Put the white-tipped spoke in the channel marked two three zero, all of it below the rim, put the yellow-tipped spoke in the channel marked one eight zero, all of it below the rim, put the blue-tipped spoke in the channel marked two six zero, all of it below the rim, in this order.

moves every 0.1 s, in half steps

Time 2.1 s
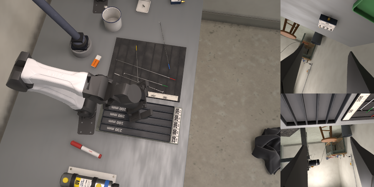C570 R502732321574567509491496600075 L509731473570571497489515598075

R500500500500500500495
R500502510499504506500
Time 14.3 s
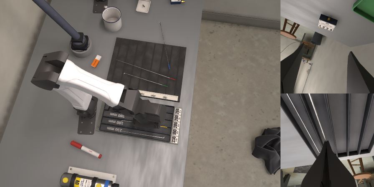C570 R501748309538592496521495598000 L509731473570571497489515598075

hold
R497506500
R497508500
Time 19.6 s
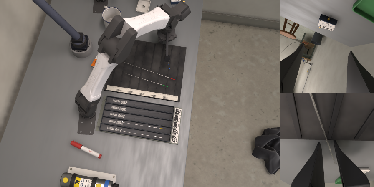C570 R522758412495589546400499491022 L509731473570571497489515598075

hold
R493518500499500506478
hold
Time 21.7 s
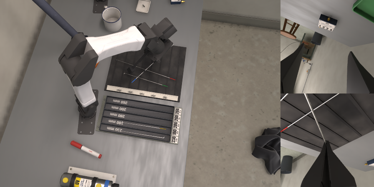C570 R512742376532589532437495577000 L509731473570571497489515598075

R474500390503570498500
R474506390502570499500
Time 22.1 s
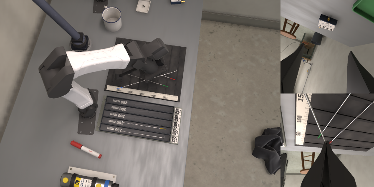C570 R507742354544589514479494598000 L509731473570571497489515598075

R472516394502568499500
R472524404501560502500
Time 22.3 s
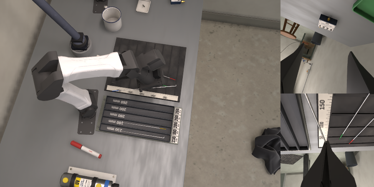C570 R505743344547588504503494600000 L509731473570571497489515598075

R474528425501540502500
R479526448500520500500
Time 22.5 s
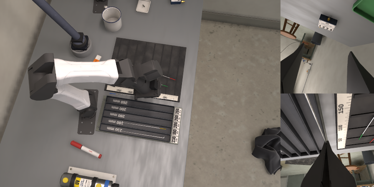C570 R502746336546589497518494598000 L509731473570571497489515598075

R489516471
hold
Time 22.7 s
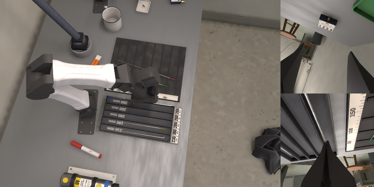C570 R501748333546589496521494598000 L509731473570571497489515598075

R500502497
hold
R500504500
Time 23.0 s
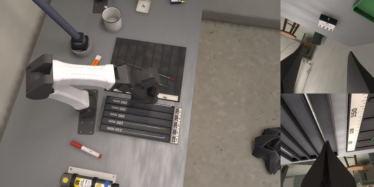C570 R501748332546589495521494598000 L509731473570571497489515598075

R502518499502502499500
R503534498500504500500
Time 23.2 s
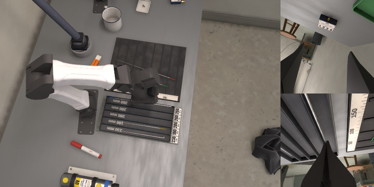C570 R501749332547588495521494598000 L509731473570571497489515598075

R502544499
R500542500
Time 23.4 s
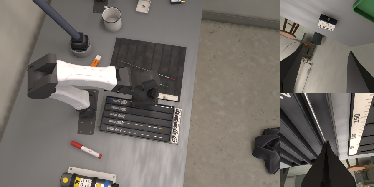C570 R501753332546588495522494597000 L509731473570571497489515598075

R500530500
R500520500
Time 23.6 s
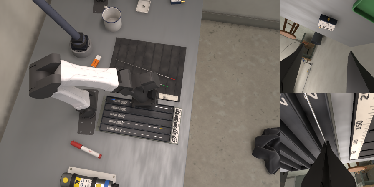C570 R501756332546588495522494597000 L509731473570571497489515598075

R499512498
hold
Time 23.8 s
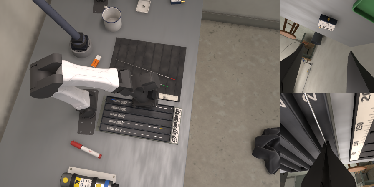C570 R501756332547588495522494597000 L509731473570571497489515598075

hold
R497506500500500500510
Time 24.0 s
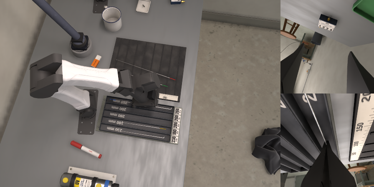C570 R501756332547588495522494597000 L509731473570571497489515598075

R497506500500500500509
hold
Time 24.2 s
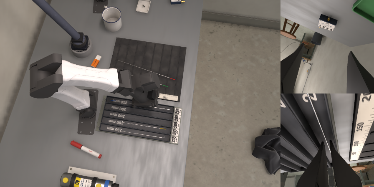C570 R502756332547588495522494597009 L509731473570571497489515598075

hold
R496504498
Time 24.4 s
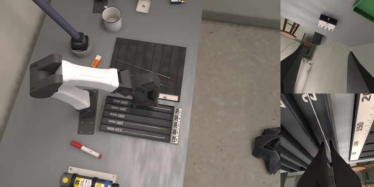C570 R502756332547588495522494597009 L509731473570571497489515598075

R497492500
R496474501
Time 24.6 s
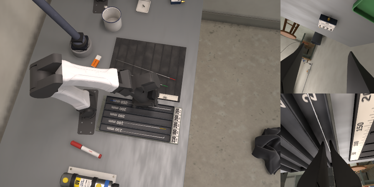C570 R501756332547588495522494597009 L509731473570571497489515598075

R498444501
R502420503
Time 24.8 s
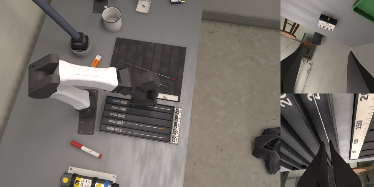C570 R500753332545589495522494597009 L509731473570571497489515598075

R498410504
R486412505500500497533
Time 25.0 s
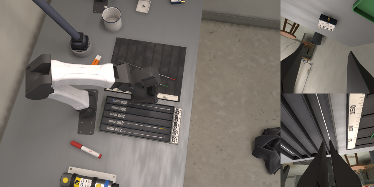C570 R501746332546589495522494597009 L509731473570571497489515598075

R475414503
R471420501500502500540
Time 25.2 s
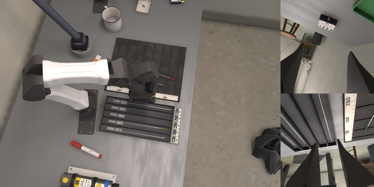C570 R498736333546588495522494597042 L509731473570571497489515598075

R473436500500502500533
R478452501
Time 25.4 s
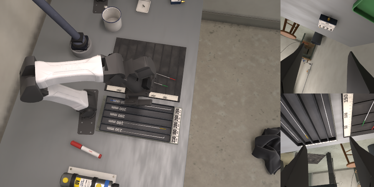C570 R496730333546589495522494597075 L509731473570571497489515598075

R487470500
hold
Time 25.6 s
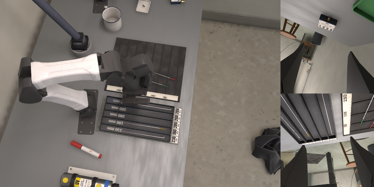C570 R494727333546589495522494597075 L509731473570571497489515598075

R500492500
hold
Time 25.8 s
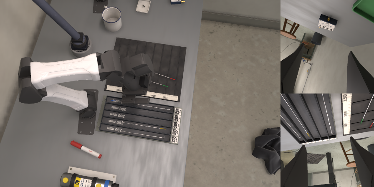C570 R494727333546589495522494597075 L509731473570571497489515598075

hold
hold
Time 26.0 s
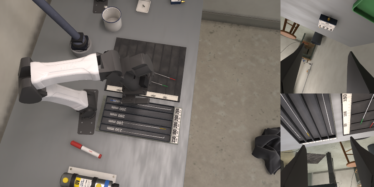C570 R494727333546589495522494597075 L509731473570571497489515598075

hold
hold
